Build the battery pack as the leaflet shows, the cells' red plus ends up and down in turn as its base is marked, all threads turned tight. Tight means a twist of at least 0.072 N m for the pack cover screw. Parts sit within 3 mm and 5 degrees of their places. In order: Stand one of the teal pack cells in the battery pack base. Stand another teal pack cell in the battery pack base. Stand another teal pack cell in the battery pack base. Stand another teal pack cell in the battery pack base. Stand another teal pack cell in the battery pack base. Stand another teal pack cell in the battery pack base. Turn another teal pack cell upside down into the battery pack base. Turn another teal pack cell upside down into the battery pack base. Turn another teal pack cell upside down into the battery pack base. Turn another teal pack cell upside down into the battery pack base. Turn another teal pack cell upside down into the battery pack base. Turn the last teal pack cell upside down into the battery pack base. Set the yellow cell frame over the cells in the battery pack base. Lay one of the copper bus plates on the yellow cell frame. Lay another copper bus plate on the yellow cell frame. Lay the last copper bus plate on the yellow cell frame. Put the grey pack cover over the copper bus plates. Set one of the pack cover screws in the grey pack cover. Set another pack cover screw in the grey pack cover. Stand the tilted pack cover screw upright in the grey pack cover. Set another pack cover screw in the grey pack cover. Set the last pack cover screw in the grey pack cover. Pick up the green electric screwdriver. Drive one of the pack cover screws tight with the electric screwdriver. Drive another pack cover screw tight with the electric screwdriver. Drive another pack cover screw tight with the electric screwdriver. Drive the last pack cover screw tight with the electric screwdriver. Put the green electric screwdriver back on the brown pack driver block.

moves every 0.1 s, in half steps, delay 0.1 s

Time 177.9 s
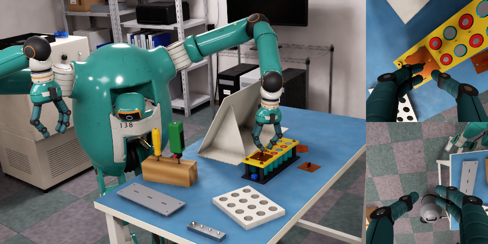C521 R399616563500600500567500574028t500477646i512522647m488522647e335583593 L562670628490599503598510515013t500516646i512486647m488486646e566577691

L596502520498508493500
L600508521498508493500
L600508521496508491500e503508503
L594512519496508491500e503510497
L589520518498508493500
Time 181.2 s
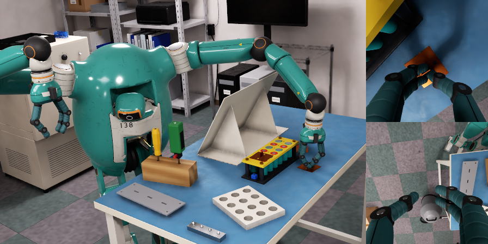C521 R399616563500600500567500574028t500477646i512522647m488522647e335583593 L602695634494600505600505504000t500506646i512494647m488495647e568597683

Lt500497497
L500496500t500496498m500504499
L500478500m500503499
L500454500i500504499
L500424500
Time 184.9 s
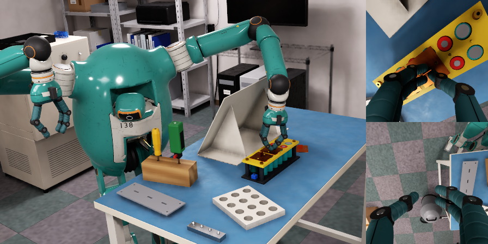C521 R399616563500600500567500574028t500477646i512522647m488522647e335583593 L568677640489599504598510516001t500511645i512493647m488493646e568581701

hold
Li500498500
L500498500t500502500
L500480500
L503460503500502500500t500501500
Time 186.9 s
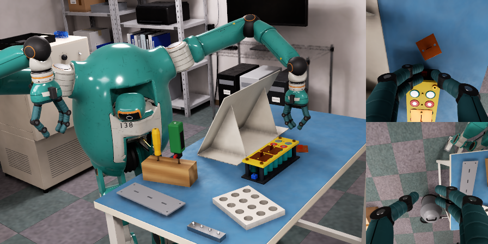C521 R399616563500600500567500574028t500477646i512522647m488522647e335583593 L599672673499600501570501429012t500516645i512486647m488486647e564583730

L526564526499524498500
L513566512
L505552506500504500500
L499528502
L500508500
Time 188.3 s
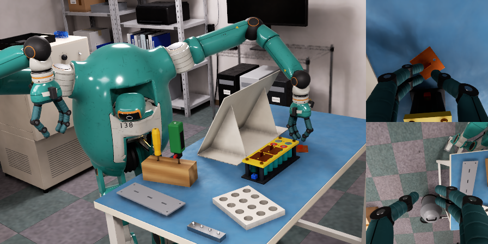C521 R399616563500600500567500574028t500477646i512522647m488522647e335583593 L603687676500600500562501422012t500516645i512486647m488486647e566585725

L499510496504500499500
L496522491511500499500
L497528489511500499500
L498528493509502498500
L499526498
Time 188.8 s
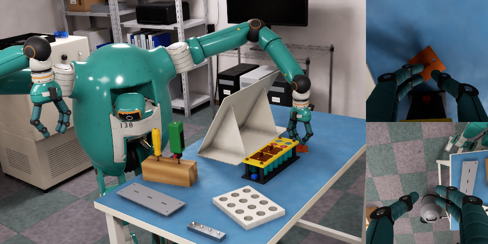C521 R399616563500600500567500574028t500477646i512522647m488522647e335583593 L602690675500600506562505422012t500516645i512486647m488486647e568586720

L500522500
L500514500
L500506500
hold
Lt500496500i500504500m500504500
Li500505500m500505500
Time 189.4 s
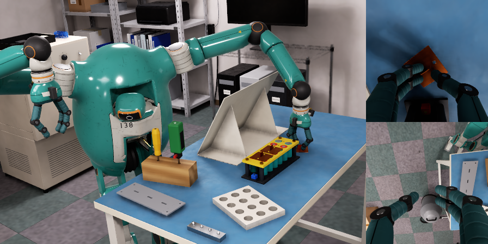C521 R399616563500600500567500574028t500477646i512522647m488522647e335583593 L602695675501600508561506421012t500515645i512486647m488486647e569588716

Lt500495500i500505500m500505500
Lt500495500i500505500m500505500
Lt500495500i500505500m500505500
Lt500495500i500501500m500505500
Lt500498499i500502499m500502499
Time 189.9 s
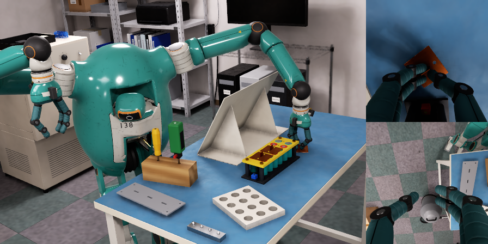C521 R399616563500600500567500574028t500477646i512522647m488522647e335583593 L602695675501600508561506421000t500508645i512492647m488493647e569588716

Lt500495497i500505497m500504497
Lt500492496i500509497m500507497
Lt500495499i500506499m500504499
Lt500496499i500504499
hold
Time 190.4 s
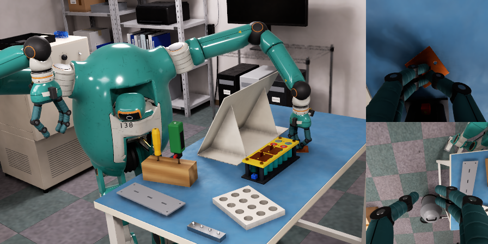C521 R399616563500600500567500574028t500477646i512522647m488522647e335583593 L602695675501600508561506421000t500505645i512495647m488496646e569588716

L500496500t500495498i500505498m500504499
L500480500m500504498
L500458500t500494497
L500432500i500506498m500505498
L498410499499498502500
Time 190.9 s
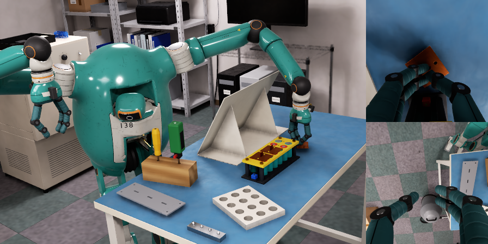C521 R399616563500600500567500574028t500477646i512522647m488522647e335583593 L602689675501600508561506421000t500505645i512495647m488497646e568587719

L492412493499488502500t500494497
L486424485502480501500t500492497i500507497m500506498
L479454479502472501500t500491496i500508496m500507497
L476482474501466502500t500490495i500509496
L476496474501466502500t500489494i500510495m500508496
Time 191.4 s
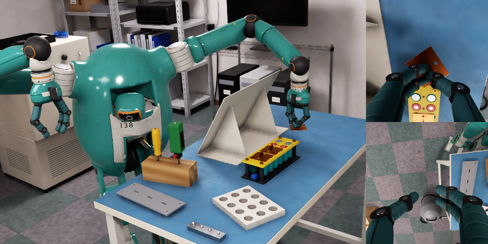C521 R399616563500600500567500574028t500477646i512522647m488522647e335583593 L598670671499600508574506433000t500504645i512496647m488497646e565583727

L476500474502466501500
L474500474500464500500m500509496
L474500474499464502500
L476498474499464502500
L474498474499464502500m500508496
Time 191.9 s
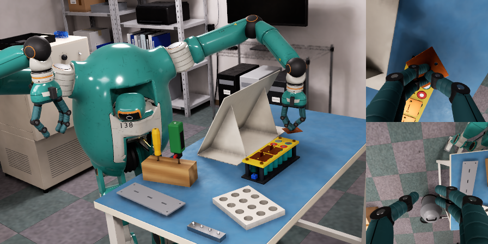C521 R399616563500600500567500574028t500477646i512522647m488522647e335583593 L592670664495600508592507461000t500504644i512496646m488498646e566583723

L474500474500466500500
L474500474502466501500
L476498474501464502500
L476500474499464502500
L476502474500466500500e501494484
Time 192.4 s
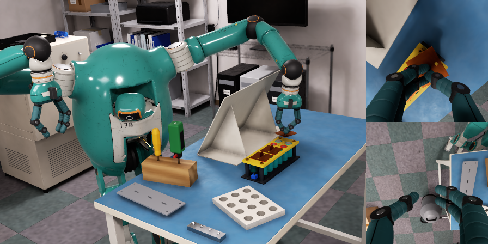C521 R399616563500600500567500574028t500477646i512522647m488522647e335583593 L584670656492599506600509497000t500504644i512496646m488498646e567583718

L476504476500468500500e501494484
L480510482499476502500
L486518490501482502500
L495510494
hold
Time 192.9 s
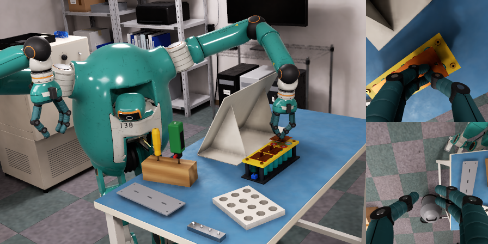C521 R399616563500600500567500574028t500477646i512522647m488522647e335583593 L579672652490599505598509518000t500504644i512496646m488498646e568582715

hold
L500500500
L500502500
L502506499504496499500
L502512499508492500500
L502514499510492503500
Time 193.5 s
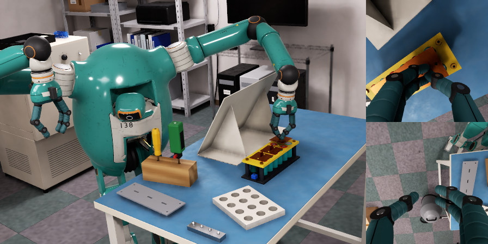C521 R399616563500600500567500574028t500477646i512522647m488522647e335583593 L580673652490599506598509520000t500504644i512496646m488498646e568583712

L502514501508494502500
L500510500
L500508500
L500508500
L500508500
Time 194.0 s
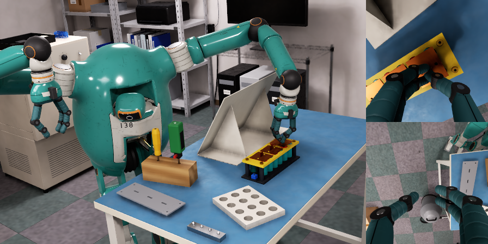C521 R399616563500600500567500574028t500477646i512522647m488522647e335583593 L580676652488599510597509524000t500504644i512496646m488498646e569584709

hold
hold
hold
Lt500495498i500505498m500504498
L500500500502500501500t500501500i500501500m500501500
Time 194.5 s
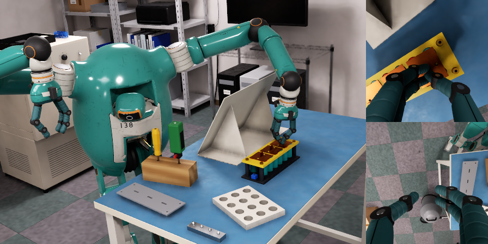C521 R399616563500600500567500574028t500477646i512522647m488522647e335583593 L580677652488599510597509524000t500504644i512496646m488498646e569584709

Lt500501500i500498500m500499500
Lt500502500i500497500m500497500
Lt500503500i500496500m500496500
Lt500508500i500492500m500491500
Lt500510500i500492499m500491500
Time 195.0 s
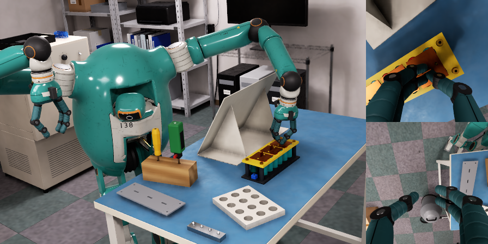C521 R399616563500600500567500574028t500477646i512522647m488522647e335583593 L580677652488599511597509524000t500508645i512492647m488494646e569584709

Lt500507500
Lt500503500i500498500
Lt500501501
L500488500
L500466500
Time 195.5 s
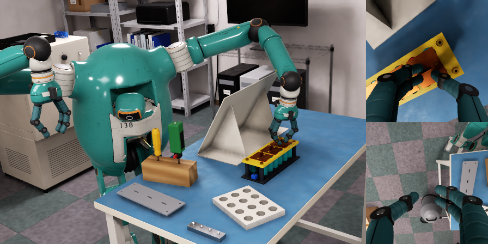C521 R399616563500600500567500574028t500477646i512522647m488522647e335583593 L580677652488599511597509524012t500515645i512486646m488486646e569584709

L491458489498508499500t500509500i500491500m500490500
L473464465498522501500t500517499i500482500m500482500
L459478448498532501500t500524500i500477501m500476501
L454492443498536501500t500526500i500473500m500473500
L453500440498538501500t500527500i500472500m500472500e498494443
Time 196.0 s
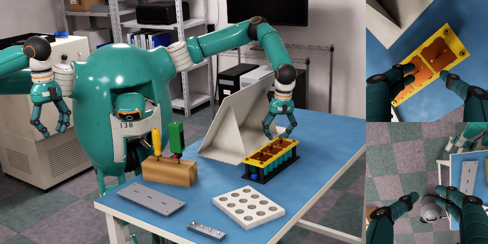C521 R399616563500600500567500574028t500477646i512522647m488522647e335583593 L574669644490599511599510506052t500536646i512467647m488467647e568582707

L452502442498538501500
L454500443498538501500
L454502443498536501500
L454502443498536501500t500501500
L452502442498538501500
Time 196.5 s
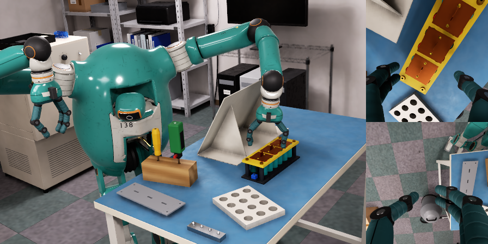C521 R399616563500600500567500574028t500477646i512522647m488522647e335583593 L560669627493599512594511467098t500558646i512443647m488443647e567582688

L449502446496538501500
L446502451496536501500
L442502456498538501500e483498451
L438500461498538501500e481496453
L435500464497538503500e481498457
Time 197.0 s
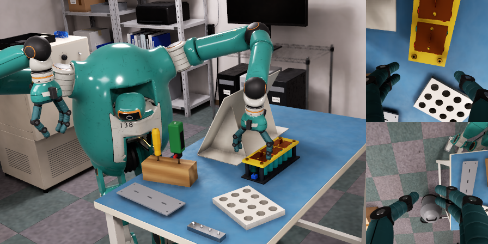C521 R399616563500600500567500574028t500477646i512522647m488522647e335583593 L544670614496599512576510436098t500558646i512443647m488443647e562582674

L434502468497536503500
L434504470498536501500
L432500468496538501500
L432500468496538501500
L432502468498538501500
